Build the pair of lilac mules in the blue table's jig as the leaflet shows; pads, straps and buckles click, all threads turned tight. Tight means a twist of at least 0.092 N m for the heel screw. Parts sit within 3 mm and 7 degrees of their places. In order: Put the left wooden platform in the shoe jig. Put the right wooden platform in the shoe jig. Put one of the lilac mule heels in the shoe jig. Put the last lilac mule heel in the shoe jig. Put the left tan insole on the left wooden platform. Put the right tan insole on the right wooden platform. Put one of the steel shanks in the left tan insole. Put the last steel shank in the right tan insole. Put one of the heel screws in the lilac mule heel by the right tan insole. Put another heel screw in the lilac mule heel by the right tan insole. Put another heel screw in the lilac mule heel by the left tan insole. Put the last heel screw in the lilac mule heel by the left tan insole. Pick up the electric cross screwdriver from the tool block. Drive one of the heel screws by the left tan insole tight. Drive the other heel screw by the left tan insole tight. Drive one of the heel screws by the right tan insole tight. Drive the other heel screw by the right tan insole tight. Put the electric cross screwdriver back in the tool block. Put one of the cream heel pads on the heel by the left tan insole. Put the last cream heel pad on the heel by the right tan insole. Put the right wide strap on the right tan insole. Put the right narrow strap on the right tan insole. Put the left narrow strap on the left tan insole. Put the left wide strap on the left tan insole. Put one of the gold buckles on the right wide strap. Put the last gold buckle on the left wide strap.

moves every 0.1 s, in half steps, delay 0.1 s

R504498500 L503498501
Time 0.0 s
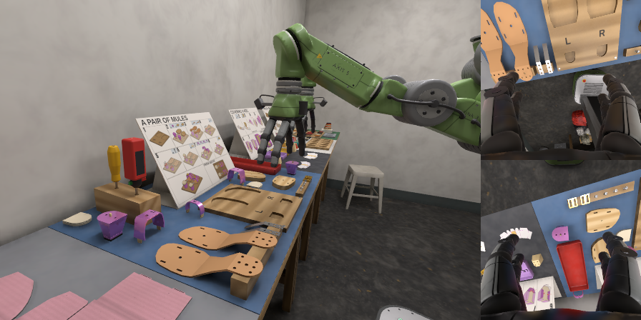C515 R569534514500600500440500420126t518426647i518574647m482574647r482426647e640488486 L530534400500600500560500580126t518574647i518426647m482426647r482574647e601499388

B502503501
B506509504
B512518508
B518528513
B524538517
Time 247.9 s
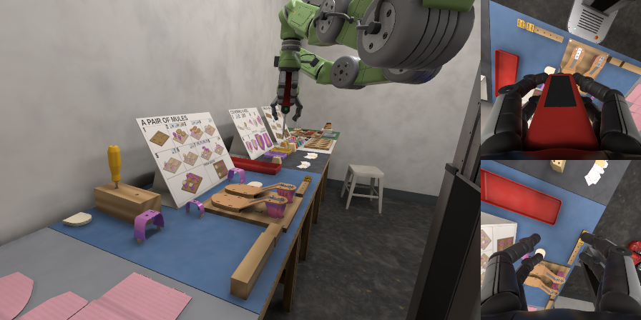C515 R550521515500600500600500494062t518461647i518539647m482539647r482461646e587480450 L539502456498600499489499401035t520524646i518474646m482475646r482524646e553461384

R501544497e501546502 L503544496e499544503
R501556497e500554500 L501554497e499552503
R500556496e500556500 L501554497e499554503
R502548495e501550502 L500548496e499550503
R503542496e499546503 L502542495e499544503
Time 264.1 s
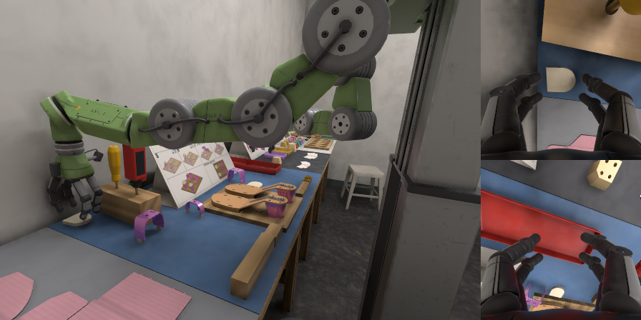C515 R529560535500600500600500493062t518461647i518539647m482539647r482461646e564520471 L398575395498600501595502469062t518539647i518461647m482461646r482540646e472513373

L497528504
L497524504
L497516504
L497510504i500490498
hold
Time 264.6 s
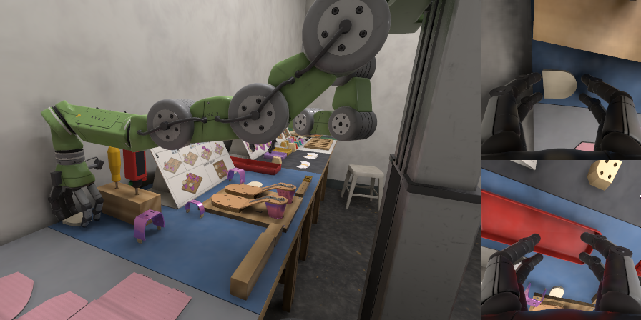C515 R528561535500600500600500493062t518461647i518539647m482539647r482461646e564520471 L398581395500600500595500469063t518539647i518461647m482461646r482540646e471514373

hold
L495502504i500491499
hold
Lt500497500i500498500m500503500r500497500
L495504504t500495500i500504500m500505500r500495500
L495504504496498491500t500495500i500505500r500495500
L497504504t500495500i500505500m500505500r500495500
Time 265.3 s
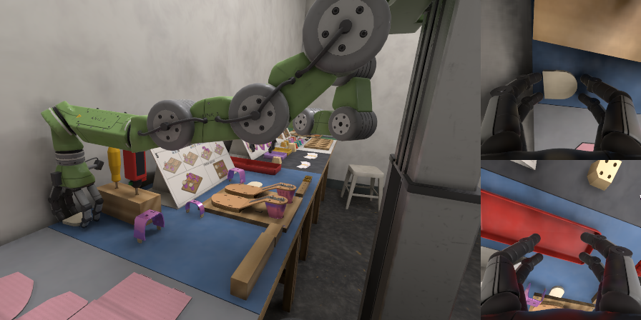C515 R529560535500600500600500493062t518461647i518539647m482539647r482461646e564520471 L398581395499600500595501469058t518537647i518463647m482463646r482538646e471514373

Lt500494500i500505500m500505500r500495500
L501500502t500494499i500506499m500505500r500495500
L501500502497498495500t500498499i500502499m500501500r500499500
Lt500488497i500517495m500516497r500484497
Lt500477493i500530488m500531490r500468490
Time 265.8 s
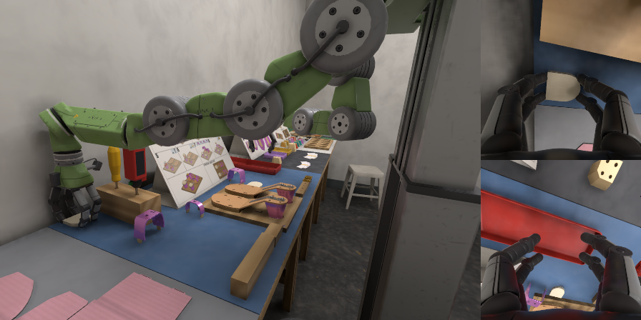C515 R528561535500600500600500493062t518461647i518539647m482539647r482461646e564520471 L397581396501600499595498470044t518533647i518472647m482467647r482534647e470512374

Lt500469489i500540481m500540483r500458483
L504496498
L503482488r500459482
L503462474499502498500i500539481
L505442449499506498500r500459483
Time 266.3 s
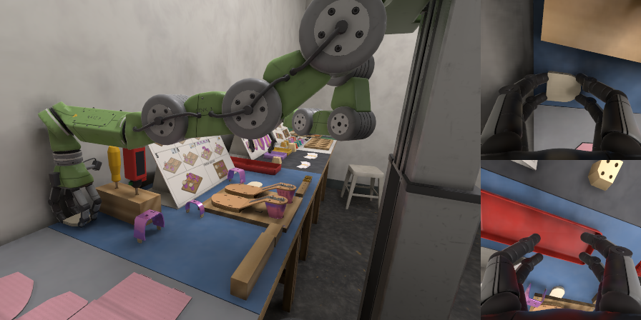C515 R528561535500600500600500493062t518461647i518539647m482539647r482461646e564520471 L397581395502600499595497470039t519530646i518474646m482470646r482532646e469511374

L508428428499508498500
L510424418500508500500
Re499498503 L509432419500508500500e505492463
L506442429499508498500
L503452441499506498500
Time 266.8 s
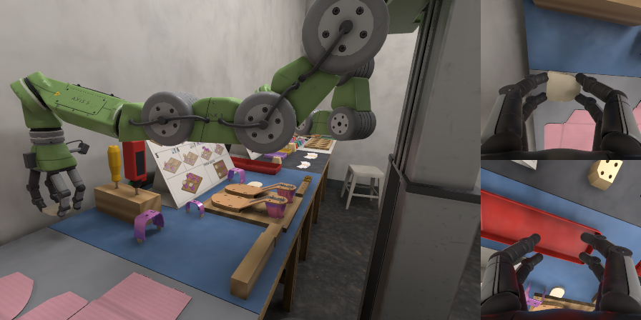C515 R528561535500600500600500493062t518461647i518539647m482539647r482461646e565519471 L398564378502600499593498464039t519529646i518474646m482470646r482532646e473510365

L506464455499504498500
L504474467499504498500
L504484480
L502490490
hold
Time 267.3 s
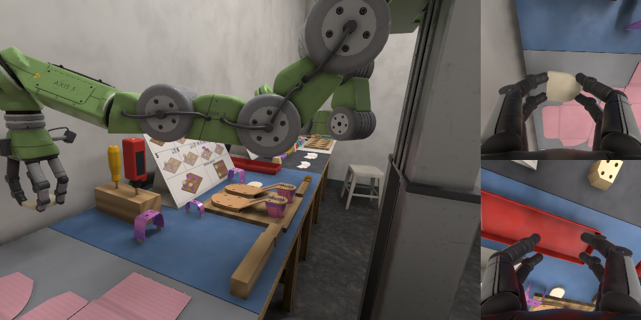C515 R528561535500600500600500493062t518461647i518539647m482539647r482461646e564519471 L399556368503600498592497460039t519529646i518474646m482470646r482532646e473507360

hold
hold
hold
hold
B494498500
B483496500
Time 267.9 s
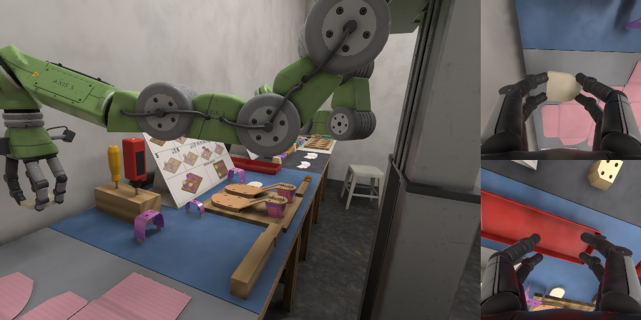C515 R528561535500600500600500493062t518461647i518539647m482539647r482461646e565519471 L399555368503600498592497460039t519529646i518474646m482470646r482532646e473507360

B469493500
B458490500
Lt499473490i501539481m501538484r501460483 B448487500
L511492499501500502500i501539481m501538484r501460483 B441486499
Li501539481m501538484r501460483 B436485499
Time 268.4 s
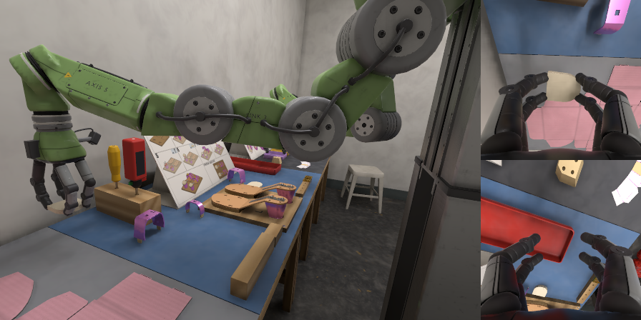C515 R548560531500600500600500493062t518461647i518539647m482539647r482461646e582519467 L419555364503600498592497460039t519529646i518474646m482470646r482532646e490507357

Li501539481m501538484r501460483 B434485500
Li501539481m501538484r501460483 B436485500
Li501539481m502538484r502460483 B439485500
Li502539481m502538484r502460483 B446487499
Li502539481m502538484r502460483 B454489500
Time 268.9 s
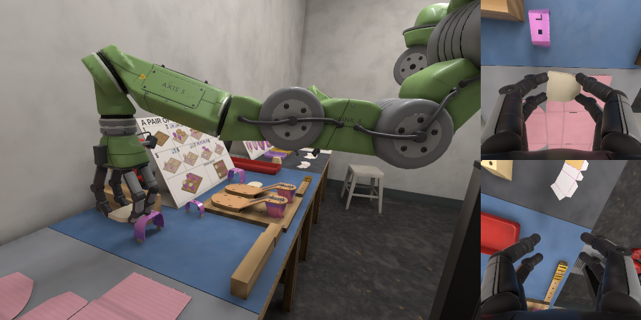C515 R581560525500600500600500493062t518461647i518539647m482539647r482461646e615519461 L452555358502600498592497460039t519529646i518474646m482470646r482532646e523507351

Li502539481m502538484r502460483 B465492500
Li502539481m502538484r502460483 B478494500
Li502539480m502538483r502460483 B491498500
Li502539480m502538483r502460483
Li502539481m502538484r502460483
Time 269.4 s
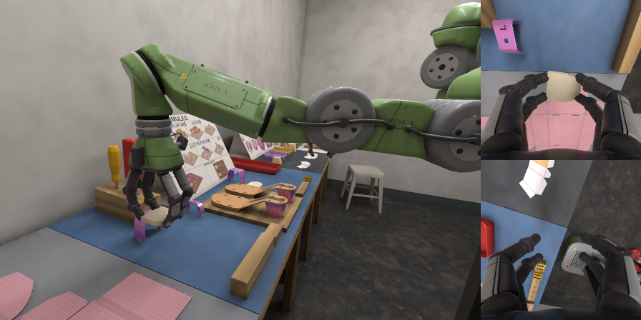C515 R595560523500600500600500492062t518461647i518539647m482539647r482461646e631519458 L465555355502600498592497460039t519529646i518474646m482470646r482532646e539507348

Li502539481m502538484r502460483
Li502539481m502538484r502460483
Li502539481m502538484r502460483
Li502539481m502538484r502460483
Li502539481m502538484r502459483
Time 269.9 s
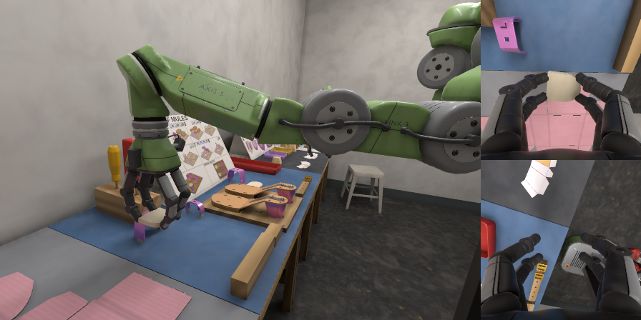C515 R594560523500600500600500493062t518461647i518539647m482539647r482461646e630519458 L465555355502600498592497460039t519529646i518474646m482470646r482532646e539507348

Li502539481m502538484r502459483
Lt498473490i502539481m502538484r502459483
Li502539481m502538484r502459483
R494500492500496500500 L513498505i502539481m503538484r503459483
R475502481500488500500 L528500518i503539481m503538484r503459483
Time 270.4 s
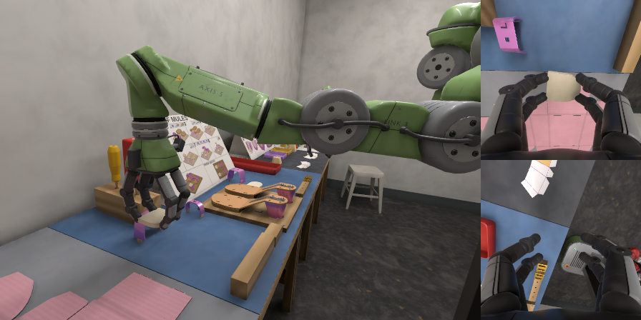C515 R594561523500600500600500493062t518461647i518539647m482539647r482461646e630519458 L464555355503600498592497460039t519530646i518474646m482470646r482532646e538507348

R447506463500476500500 L548502537i503539481m503538484r503459483
R423510448500464500500 L570504556i503539481m503538484r503459483
R404514436500456500500 L587506572500500500500i503539481m503538484r503459483
R395514430499452503500 L597506581i503539481m503538484r503459483
R390516425499450503500 L602506582502500499500i503539481m503538484r503459483
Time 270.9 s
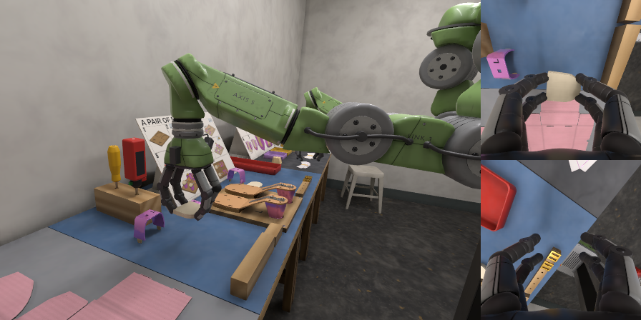C515 R576563511501600500598499521062t518461647i518539647m482539647r482461646e626520455 L480556368501600498592498460039t519530646i518474646m482470646r482532646e551512352

R388516424499448503500 L604506582i503539481m503538484r503459483
R388514424501448502500 L604506582502500499500i503539481m503538484r503459483
R388514424501450502500 L603506584i503539481m503538484r503459483
R388516424499450503500 L601508583i503539481m503538484r503459483
R386516425499450503500 L596508579501502497500i503539481m503538484r503459483
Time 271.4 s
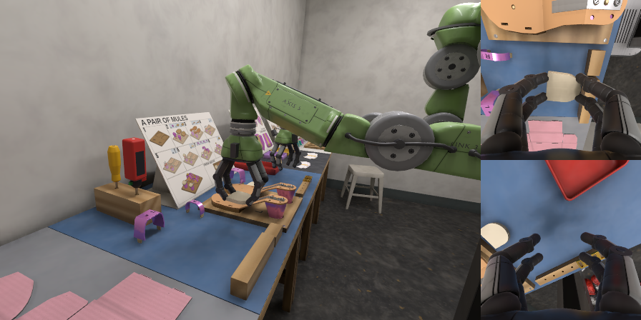C515 R547568492501600500579499562062t518461647i518539647m482539647r482461646e612520452 L506558390500600499592500460039t519530646i518474646m482470646r482532646e571515356

R391518427499450503500 L588510571i503539481m503538484r503459483
R398518433500454504500 L578510563i503539481m503538484r503459483
R417520446500462504500 L566510551502500499500i503539481m503538484r503459483
R442520461500474504500 L553510542i503539481m503538484r503459483
R469514477500486504500 L539512528i503539481m503538484r503459483
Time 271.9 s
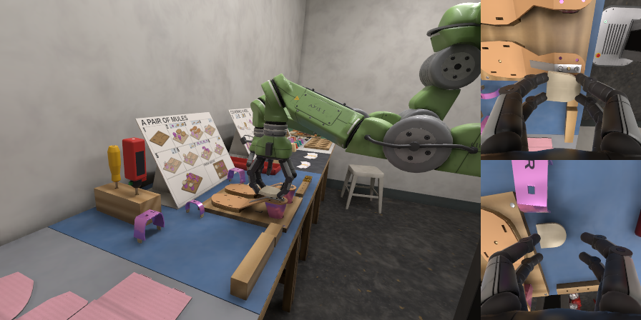C515 R521573475501600500549499587062t518461647i518539647m482539647r482461646e594517449 L526560406499600499591501459039t519530646i518474646m482470646r482532646e583516358

R489506492 L526512519i503539481m503538484r503459483
L515508508i503539481m503538484r503459483
R503500501 Li503539481m503538484r503459483
Li503539481m503538484r503459483
Li503539481m503538484r503459483
Li503539481m503538484r503459483
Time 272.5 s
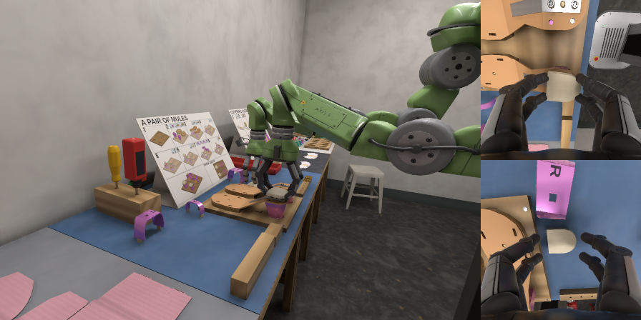C515 R518575473500600500546500589062t518461647i518539647m482539647r482461646e592518449 L530563410500600500591500459039t519530646i518474646m482470646r482532646e585518359

Li503539481m503538484r503459483
Li503539481m503538484r503459483
Li503539481m504538484r503459483
Li503539481m504538484r504459483
Li504539481m504538484r504459483
Li504539481m504538484r504459483
Li504539481m504538484r504459483
Li504539481m504538484r504459483
R502502499 L502500499500498500500i504539481m504538484r504459482
R502506499 L501500502500494500500i504539481m504538484r504459482e495504504
R501508497499500498500e498502501 L501498502500490500500i504539481m504538484r504459482e494508505
R501510497e494496501 L500498500500488500500i504539481m504538484r504459482e492506506
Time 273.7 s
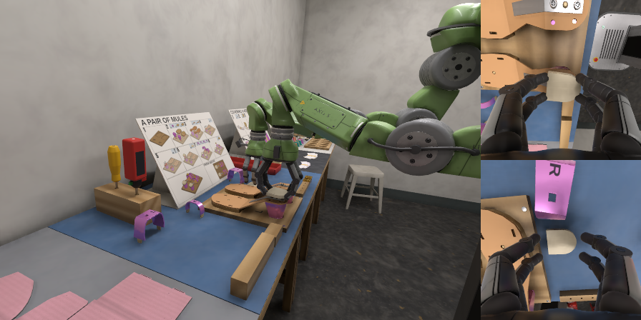C515 R518576473500600500546500589062t518461647i518539647m482539647r482461646e592518449 L530563410500600500592500462039t519530646i518474646m482470646r482532646e585518359

R501510497e494500501 L500500500500490500500i504539481m504538484r504459482e496500502
R502510499 L500502500499492498500t498473491i504539481m504538484r504459482
R502510499 Li504539481m504538484r504459482
R502510499 L500500500500496500500i504539481m504538484r504459482
R502510499 L502504499i504539481m504538484r504459482
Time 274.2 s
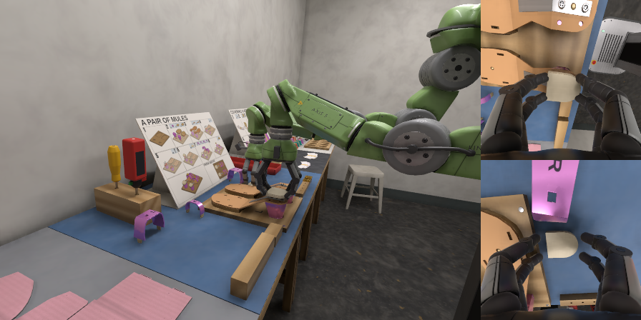C515 R518579473500600500546500589062t518461647i518539647m482539647r482461646e591519449 L530563411501600499595499469040t518530646i518474646m482470646r482532646e584518360

R502510499502500499500 L502506499i504539481m504538484r504459482
R502512499 L502510499i504539481m504538484r504459482
Rt500499500r500497501 L500512500i504539481m504538484r504459482
L499512498i504539481m504538484r504459482
Rr500494501 L501510497i504539481m504538484r504459482
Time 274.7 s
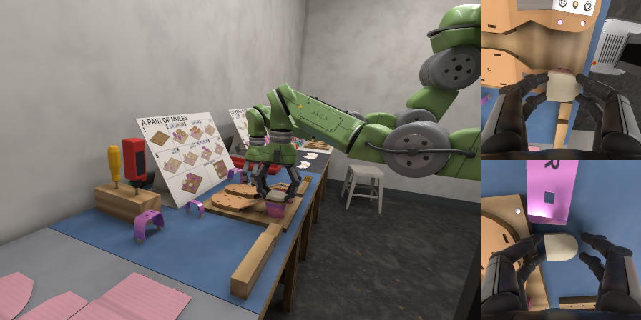C515 R518580473501600500546500589061t518462647i518539647m482539647r482464646e591520449 L530565411501600499595499469040t518530646i518474646m482470646r482532646e584519360

Rt500498500 L503512496i504539481m504538484r504459482
Rr500493501 L505516496i504539481m504538484r504459482
Rr500492501 L504520494i504539481m504538484r504459483
L504526494i504539481m504539484r504460483
Rt500498500r500491501 L506528493t500472489r500460484
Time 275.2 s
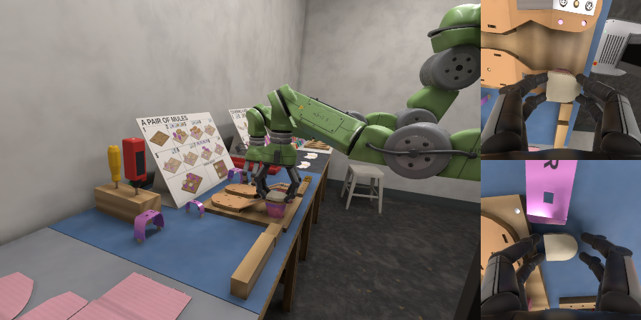C515 R518580474500600500546500589062t518461647i518539647m482539647r482464646e591520449 L530566411500600500595500470040t518530646i518474646m482470646r482532646e585520359

L506530493
Rr500491501
Rr500490501
hold
Rr500490501 L504526494
Rr500489500 L504518498
L504508500
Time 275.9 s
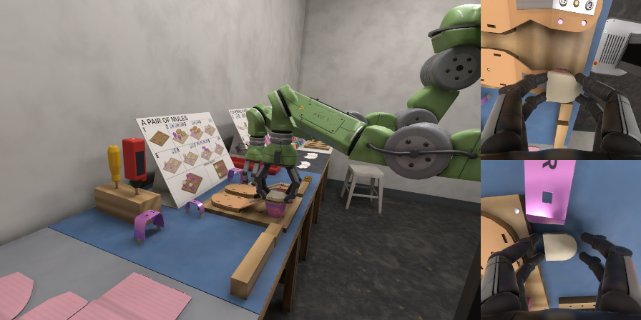C515 R518580474500600500546500589063t518460646i518539647m482539647r482463647e591520449 L530566411500600500595500470038t520528645i518474646m482470646r482532645e585520360

Rr500488500 L504514500
Rt501499500 L505522497
Rr500487500 L506528495
Rr500487500 L506532495
Rr500486500 L504520494499500498500
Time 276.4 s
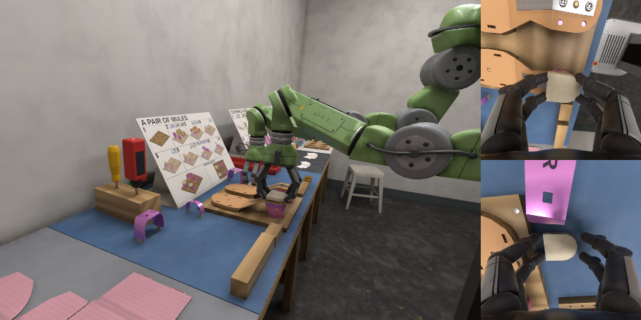C515 R518580474500600500546500589063t519460646i518539647m482539647r482463647e591520449 L530566411500600500595500470038t520528645i518474646m482470646r482532645e585520360

Rt499500500 L501510493
Rr500486500 L501514493
Rt499501500r500485500 L503520492
L505528491
L506532493
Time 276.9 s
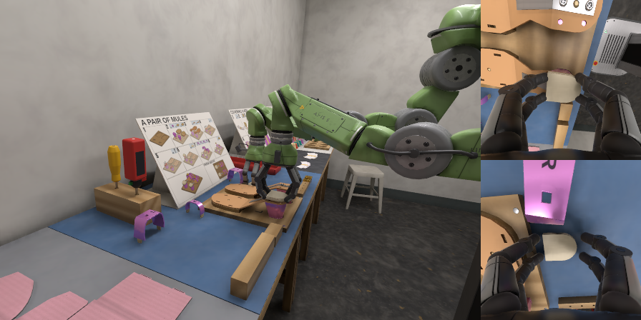C515 R519580474500600500546500589063t518460646i518539647m482539647r482462647e591520449 L530566411499600500595500470038t520528645i518474646m482470646r482532645e585520359

Rr500485500 L504524494
L503516496
L501508497
L501500497
Rr500484499
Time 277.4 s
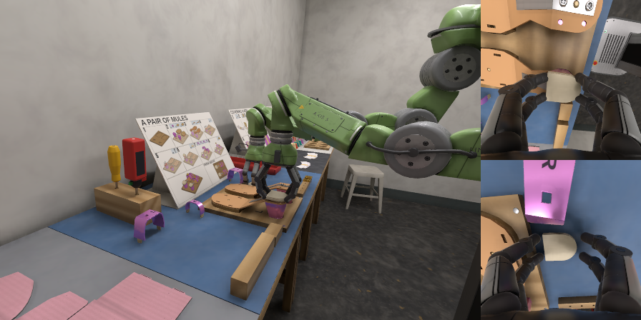C515 R518580474501600500545500589062t518461646i518539647m482539647r482462647e591520449 L530566411500600499595500470038t520528645i518474646m482470646r482532645e585519360

hold
hold
Rr500483500 L501504497
L499508498
Re499500498 L501514497502500499500e498520501
Rr500483500 L502522495
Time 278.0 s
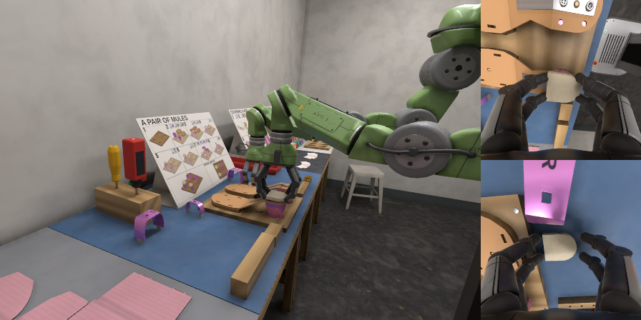C515 R519580474501600500545500589062t518461646i518539647m482539647r482462646e591520449 L530566411500600499595500470038t520528645i518474646m482470646r482532645e585519360

Rr500483500 L504528494
Rr500482500 L506532493
L506520493
L505510496
L505514496
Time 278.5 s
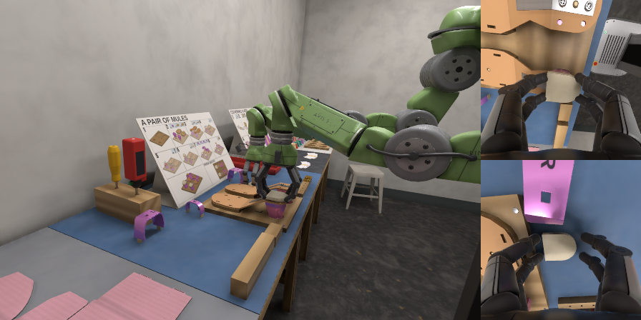C515 R519580474500600500545500589062t518461646i518539647m482539647r482461647e591519449 L530566411500600500595500470038t520528645i518474646m482470646r482531645e585521359

L506520493
L507528492
L506532493
L504524494
L502516495
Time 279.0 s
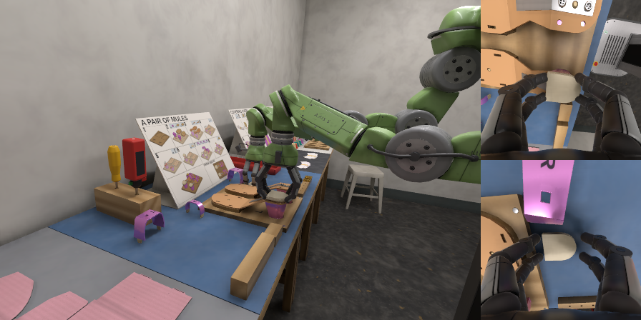C515 R519580474500600500545500589062t518461646i518539647m482539647r482461647e591519449 L530566411499600500595501470038t520528645i518474646m482470646r482531644e585521359

Rr500482499 L501508497
L499500498
hold
hold
hold
